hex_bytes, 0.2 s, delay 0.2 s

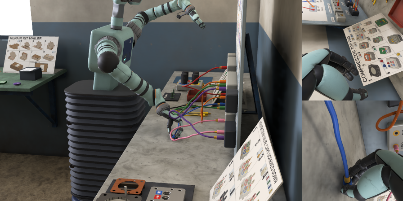R 91 645 1668, -7 84 -54, 94 -13 -32, 8, tips 12 28 105, 19 48 106, 4 49 105. L 313 274 2587, 61 79 9, -15 0 99, 28, tips 13 -19 105, 18 -59 105, 3 -60 105. Base. Camera 659, 0 28 96, 100 2 0

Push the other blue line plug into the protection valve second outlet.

800800800800800800FFF800800800800800800800800800800800800800800800A87800800800800800800800800800800800800
